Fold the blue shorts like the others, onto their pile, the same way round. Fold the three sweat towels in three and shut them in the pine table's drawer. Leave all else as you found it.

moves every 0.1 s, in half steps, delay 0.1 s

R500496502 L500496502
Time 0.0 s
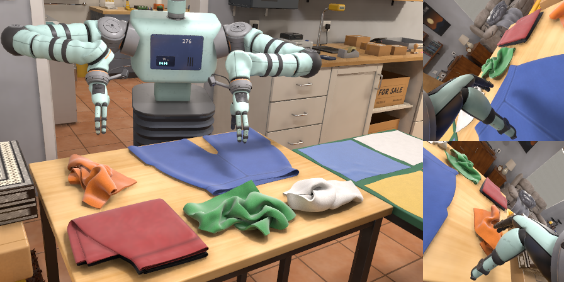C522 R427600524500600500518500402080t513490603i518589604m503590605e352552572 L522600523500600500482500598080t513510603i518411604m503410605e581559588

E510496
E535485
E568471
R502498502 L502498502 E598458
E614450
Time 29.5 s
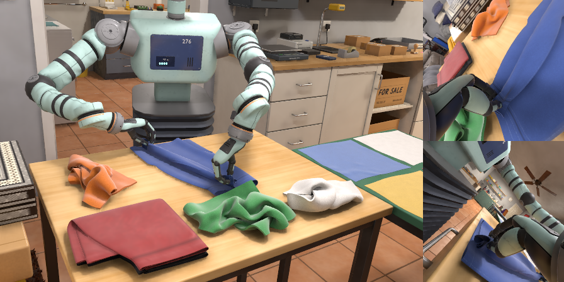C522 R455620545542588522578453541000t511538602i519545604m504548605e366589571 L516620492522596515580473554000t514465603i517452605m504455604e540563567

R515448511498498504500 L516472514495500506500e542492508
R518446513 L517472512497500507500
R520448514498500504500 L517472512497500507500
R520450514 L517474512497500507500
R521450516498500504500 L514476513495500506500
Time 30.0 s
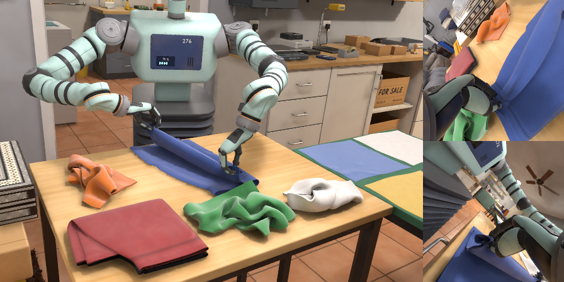C522 R459607547539590521579456542000t511538602i519545604m504548605e366583567 L520614494518598512581478554000t514465603i517452605m504455604e551562570

R523452517496500505500 L514480513496500505500
R525452518495500506500 L517482512498500505500
R528452520497500507500 L515482511498500505500
R532452521496500509500 L515484511498500504500
R536454523495500511500 L513486510498500504500
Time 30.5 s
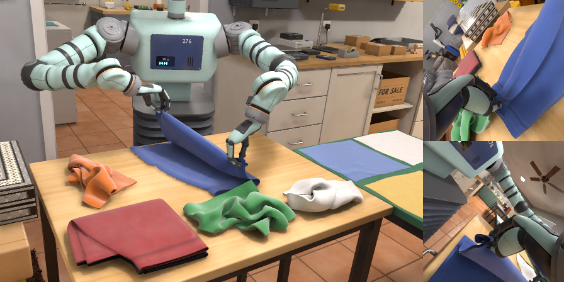C522 R466595551533593518582462543000t511538602i519545604m504548605e369575562 L523609496513599509582484555000t514465603i517452605m504455604e559562573

R537458525495500511500 L515486511498500505500
R537464525494500508500 L514488513
R539472526494500508500 L515490511497500503500
R541480525494500508500 L513492510496500505500
R540486527496500509500 L515494511
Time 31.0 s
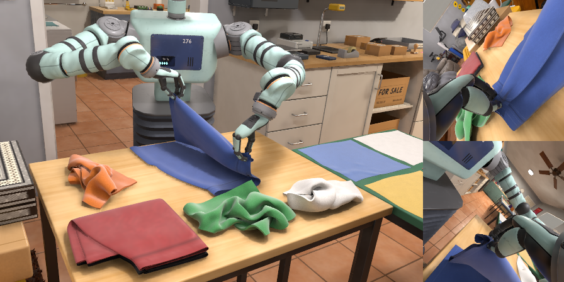C522 R475585557524596513585473545000t511538602i519545604m504548605e377566553 L527606498510599506582489555000t514465603i517452605m504455604e565562576

R542492528496500509500 L517494512498500504500
R544492529494500508500 L517494512498500504500
R544492529494500508500 L515496511498500504500
R539494526495500506500 L512494512497500503500
R529496522498500505500 L509496509
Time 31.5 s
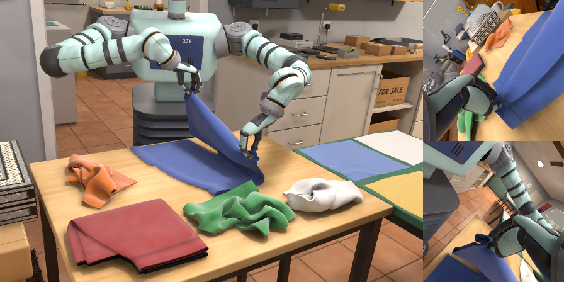C522 R487584564515599508587483546000t511538602i519545604m504548605e391560547 L531606501506600504583493556000t514465603i517452605m504455604e570563580

R521496516498500504500 L506496507499500502500
R509496509
hold
hold
hold
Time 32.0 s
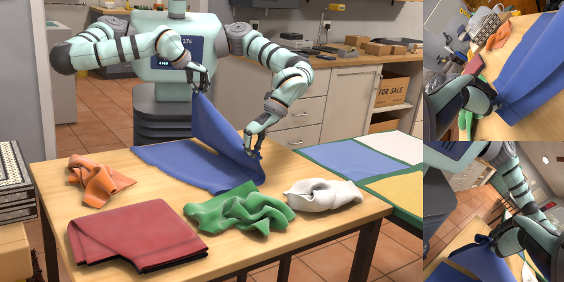C522 R492583567512599507588486546000t511538602i519545604m504548605e397558545 L533606502504600503583495556000t514465603i517452605m504455604e572563581

hold
hold
L497498501
hold
L497496501
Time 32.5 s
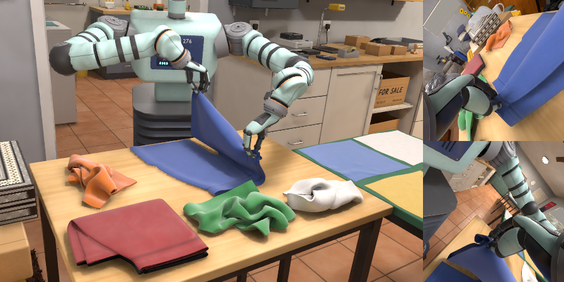C522 R492583567512599507587486546000t511538602i519545604m504548605e397558545 L533606502504600503583495556000t514465603i517452605m504455604e572563581

hold
hold
hold
hold
hold
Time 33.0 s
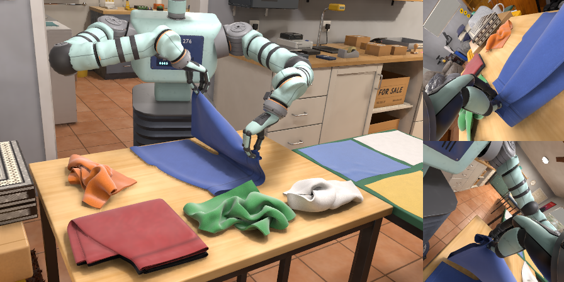C522 R492583567512599507587486546000t511538602i519545604m504548605e397558545 L532606501505600503583495556000t514465603i517452605m504455604e572563581

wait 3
R494500499501500498500 L496498500
R485506495502500496500 L491500496501500498500
R475510491502500495500 L485500493
R470512489502500495500 L483502494502500496500
R468510488502500495500 L483502494502500496500
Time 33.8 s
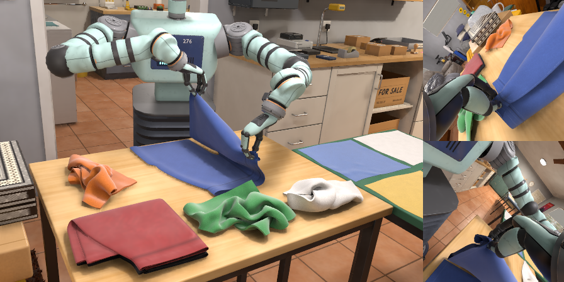C522 R489585566515599508587483546000t511538602i519545604m504548605e393561546 L531606500505600504583494556000t514465603i517452605m504455604e570563579

R467510485502500495500 L483502494502500496500
R468510483503500493500 L485504493502500495500
R470510484503500493500 L487504494
R470510484502500495500 L486506496502500496500
R472512485502500495500 L488504497502500496500
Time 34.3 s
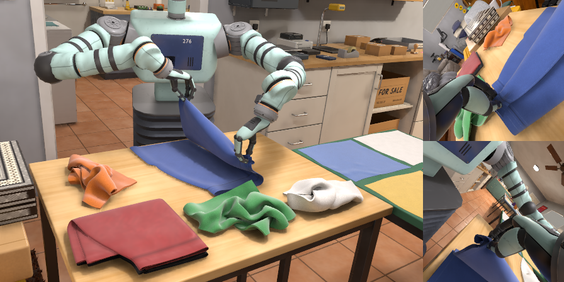C522 R481589561521597511586476546000t511538602i519545604m504548605e383567551 L527608498509599506583489555000t514465603i517452605m504455604e565563576

R472514485502500495500 L488504497502500496500
R471516487504500495500 L489504495502500496500
R472516485 L490504498502500496500
R474518486502500496500 L492504499
R474518486502500495500 L492506499501500498500
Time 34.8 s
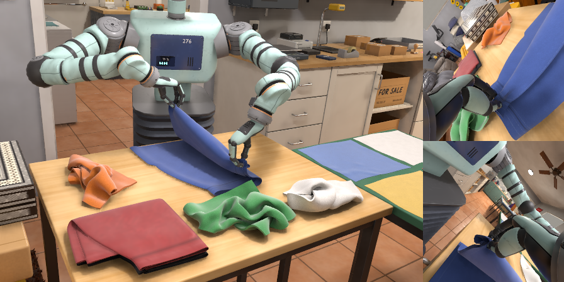C522 R473593557526596514585471545000t511538602i519545604m504548605e375571556 L524610496512599508582485555000t514465603i517452605m504455604e560563574

R474518488502500495500 L490506498502500496500
R476520489502500495500 L492506499502500496500
R477522487502500496500 L492504499502500496500
R476522489502500496500 L492506499502500496500
R478524490502500495500 L492506499502500496500
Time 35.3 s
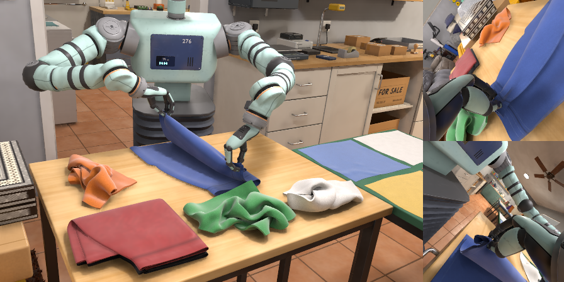C522 R467599552531594516583465544000t511538602i519545604m504548605e370576561 L522613495515598510582482555000t514465603i517452605m504455604e556563572

R480526491502500495500 L492508499502500496500
R480526491502500495500 L495508498502500496500
R480526491502500495500 L494508499502500496500
R482528492502500495500 L494506499502500496500
R485528493502500496500 L494508499502500496500
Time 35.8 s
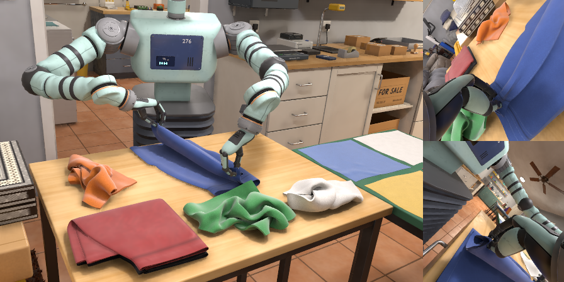C522 R461607549536591519581460543000t511538602i519545604m504548605e366582566 L520616494518598512581478554000t514465603i517452605m504455604e550563570

R485528493502500496500 L496508500502500496500
R487530494502500496500 L495508502502500496500
R489530495502500496500 L495508502502500496500
R489528495 L496508500502500496500
R490524498501500498500 L497508501502500496500
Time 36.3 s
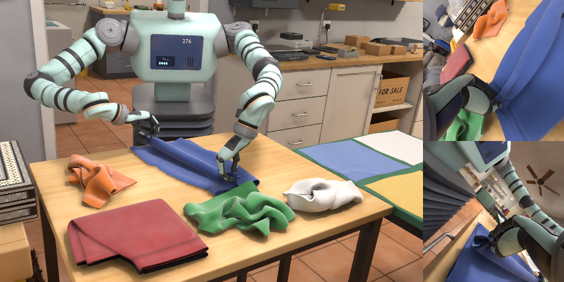C522 R457616547540589521579455542000t511538602i519545604m504548605e366587570 L518619493521597514581475554000t514465603i517452605m504455604e544564568

R494518499e501506503 L497506503
R496512500501500498500e503504499 L498502504501500498500
Re503504499
R501500503
hold
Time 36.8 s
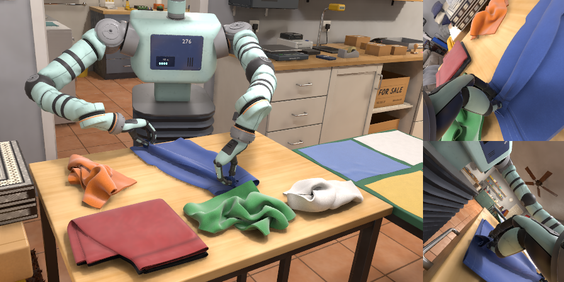C522 R455621546542588522578453542000t511538602i519545604m504548605e366589571 L517621492523596516580472553000t514465603i517452605m504455604e540564567

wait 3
L504498506
L505498509
L503496508
hold
hold
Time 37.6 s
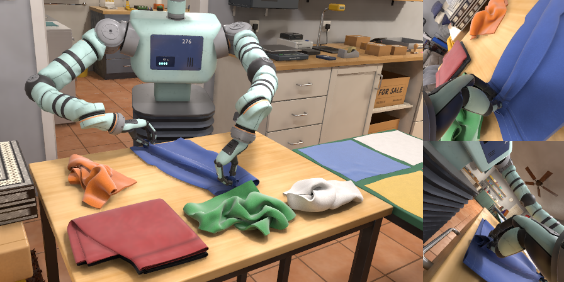C522 R456621546541588522578453542000t511538602i519545604m504548605e366589571 L518621492523596516580472553000t514465603i517452605m504455604e541564567

hold
R499496502499502502500t505516492i498487494m500492496 Lt502476488i500519492m500507497
R499496502498502505500t504514494i498489495m500493496 L500496504497500501500t501487495i500511496m500502499
R501498503497500507500t504509497i498492497m500495498 L500496504496500505500t499501500i501502500m500497501
R502496501496500509500t503499501i499499500m500499499 L500496504498500505500t499506501i502499500m500495501
R500496500495500511500t503489503i500506501m500504500 L500496504498500505500t499510501i501495500m500492501
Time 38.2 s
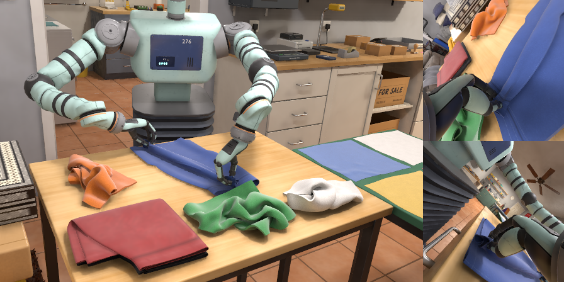C522 R455621546539590520580456542000t510537602i518546605m503548605e366588571 L517621492521597514580474554001t514466604i517451606m503454605e543565568

R499496502493500510500t503491503i500504501m500502500 L498496504496500505500t499506500i501498499m500496500
R499496502493500510500t503486501i500510500m500507500 L498498504496500505500t499510500i500493500m500494500
R499496502495500511500t501494500i500503500m500502500 L498496504498500505500t499503500i500498500m500499500
R499496502495500511500t500493500i500506500m500506500 L500496504498500505500t500505500i500494500m500494500
R500498500493500510500t499499500i500501500m500502500 L500496504496500505500t500501500i500498500m500497500
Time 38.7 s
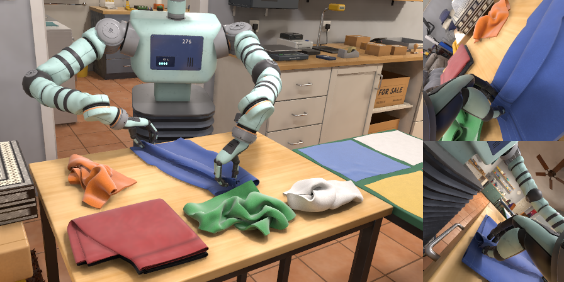C522 R455621545529594516584467544017t513524605i518554605m503554605e365584569 L517621492517598512581479554019t512477604i518445605m503446605e545566568

R500498500493500510500t499494500i500507500m500507500 L499496502496500505500t500505500i500494500m500494500
R499496502495500511500t500499500i500502500m500502500 L498496504498500505500t500502500i500498500m500498500
R499496502495500511500t500494500i500507500m500506500 L498496504498500505500t500507500i500493500m500494500
R501496503495500511500t500498500i500501500m500501500 L498498504496500505500t500502500i500498500m500498500
R499496502495500511500t500493500i500506500m500506500 L498498504496500505500t500507500i500494500m500494500
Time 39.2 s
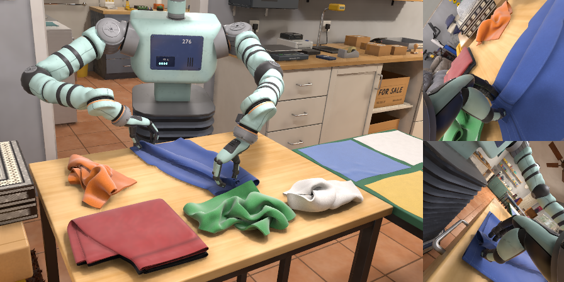C522 R454621545520597510586478545027t513520605i518559605m503560605e366581567 L516621492512599509582485555028t513481604i518440605m503440605e547567569

R500496500494500508500t500498500i500501500m500501500 L501496503496500505500t500502500i500499500m500498500
R501498503495500506500t500494500i500506500m500506500 Lt500506500i500495500m500495500
L500496504498500504500
R499496502499500502500
hold
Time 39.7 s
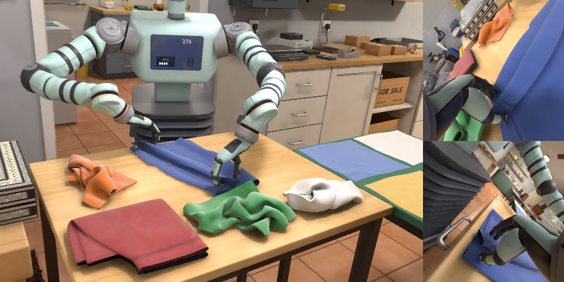C522 R454621545513599506588486546041t512513605i518566606m503566605e366579565 L516621491509599506583489555041t512488604i518434605m503433605e549568570

hold
hold
R506488496498496505500t500499500i500501500m500501500 L500490504497496503500
R514478489493492510500t500498500i500502500m500502500 L501482507495494506500
R523470484492488514500i500502500m500502500 L503474512493492510500
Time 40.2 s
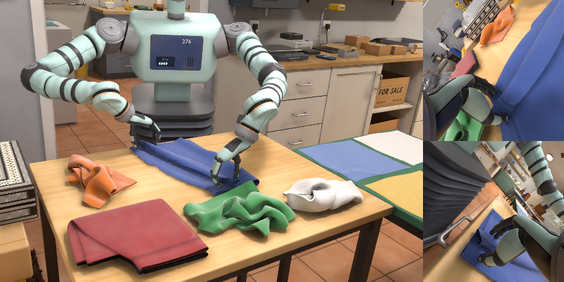C522 R454620544510599505587489548044t512511605i518568605m503568605e367578564 L515620491507600505582491557044t512489604i518433605m503432605e551569571

R526466481490484517500t500498500i500502500m500502500 L504472515492490514500e544498520
R530468478487484518500t500497500i500503500m500502500 L503474517489490515500e544502520
R533474480488484517500m500502500 L501478518490490513500
R535484481489484515500t500497500i500503500m500503500 L498488519490490513500
R538490480490486513500t500497500m500503500 L498492519489490515500
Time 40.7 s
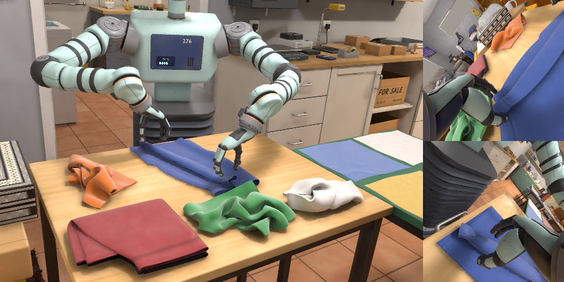C522 R461613537495600496579507560051t512508605i518571606m503571605e379570553 L516614495496600496576506564044t512489604i518433605m503432605e563569577

R544496480491490511500i500502500 L496496523489490515500
R550498481491492509500t500497500i500503500m500503500 L494498528487490514500
R552500482490492507500m500502500 L490500531487490514500
R549502483490492507500t500497500i500502500m500502500 L489500530487490514500
R546504486492492507500 L488500526487492514500
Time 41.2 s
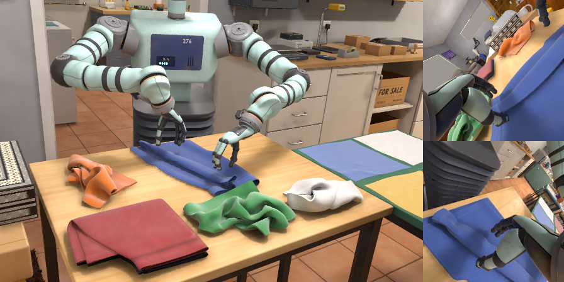C522 R474613531486598487572519567058t512504605i518575606m503575605e397567547 L514614501484597483568523570044t512489604i518432605m503432605e573574586

R538508489492492507500m500501500 L489502519488492512500
R526514492494494504500 L492510514492494507500
R515520496 L491520509496498505500
R507524499497500501500 L491522505
R502520501 L494520504
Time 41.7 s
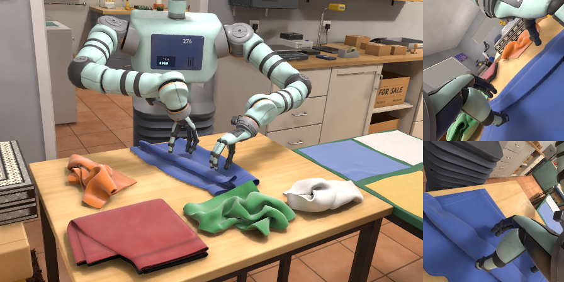C522 R482618528482597482567525569061t512502605i518576606m503576605e409568545 L511618504477594474562534571044t512489604i518433605m503432605e576580592

R499510502 L497510503
hold
hold
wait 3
R497498501 L496496500
hold
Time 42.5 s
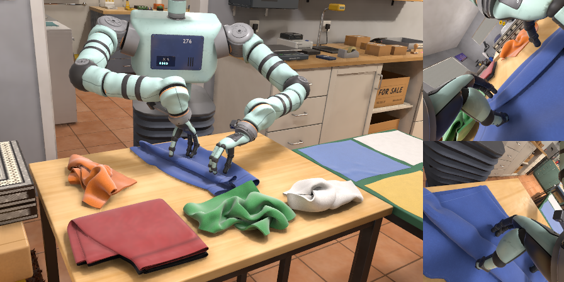C522 R482620528482597482567526569061t512502605i518576606m503576605e410569546 L511620504477594474562534571044t512489604i518432605m503432605e576582592

R497496501 L497498501
hold
hold
R496498498 L496496500
R492498494 L492496494
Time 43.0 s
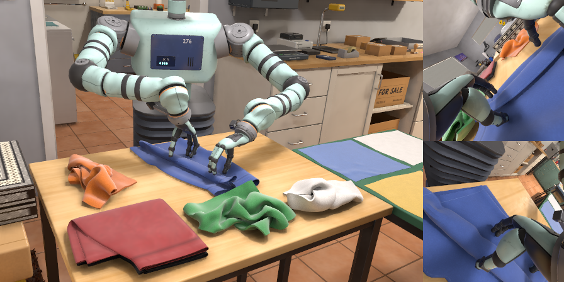C522 R482620528482597481567526569061t512502605i518576606m503576605e410569546 L510620504477594474562534571044t512489604i518432605m503432605e575582592

R487496490 L489496491
R484496486 L487496490
R484498486 L485496489
R484498486 L486496487
R485496484 L488496488
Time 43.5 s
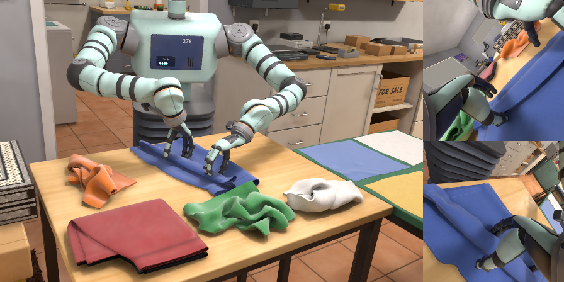C522 R479621524482597482567526569061t512502605i518576606m503576605e408569546 L507620500477594475562534571044t512489604i518432605m503432605e572582589

R485496484 L487496490
R484496486 L485496489
R484498486 L486496487
R484498486 L486496487
R485496484 L488496488
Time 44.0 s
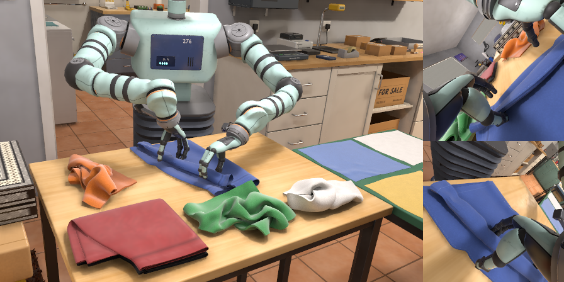C522 R475621519482597482567526569061t512502605i518576606m503576605e407569546 L504621496477594475562534571044t512489604i518432605m503432605e568582586

R486496487 L489494491
R489496491 L490496493
R491496491 L492496494
R494496495 L494496495
R496498498
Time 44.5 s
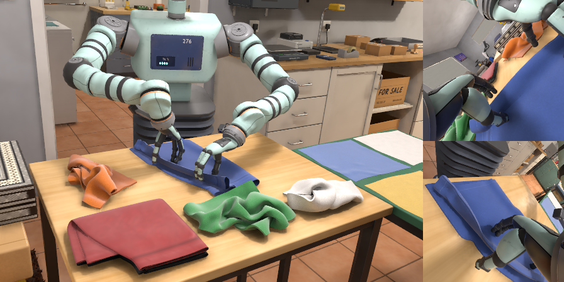C522 R472620516482597482567526569061t512502605i518576606m503576605e406569546 L502620493477594475562534571044t512489604i518432605m503432605e564582583

hold
hold
hold
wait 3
R499492502i500501500m500501500 L498492504
R498474504 L502474510t500501500i500499500m500499500
